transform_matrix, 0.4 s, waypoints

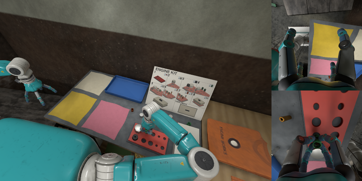R 342 -391 56, 0 0 -100, -58 82 0, 18, tips 0 -15 123, 16 0 123, 0 17 123, -16 0 123. L 343 268 203, 1 0 -100, 71 70 0, 126, tips 0 73 123, 73 0 123, 0 -73 123, -73 0 123. Base. Camera -24 -373 782, 68 12 -72, 20 -98 3
right matrix: -0.816 -0.578 0.001 0.342 -0.578 0.816 -0.003 -0.391 0.001 -0.003 -1.000 0.056; gripper: 0.018; thumb: 0.000 -0.015 0.123; index: 0.016 0.000 0.123; middle: 0.000 0.017 0.123; ring: -0.016 0.000 0.123
left matrix: -0.703 0.712 0.005 0.343 0.712 0.703 -0.003 0.268 -0.006 0.001 -1.000 0.203; gripper: 0.126; thumb: 0.000 0.073 0.123; index: 0.073 0.000 0.123; middle: 0.000 -0.073 0.123; ring: -0.073 0.000 0.123
base: 0.000 0.000 0.000

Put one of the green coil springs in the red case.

right matrix: -0.812 -0.583 -0.009 0.344 -0.583 0.812 -0.007 -0.393 0.012 0.000 -1.000 0.050; gripper: 0.004; thumb: 0.000 -0.006 0.119; index: 0.002 0.000 0.117; middle: 0.000 0.004 0.117; ring: -0.003 0.000 0.117
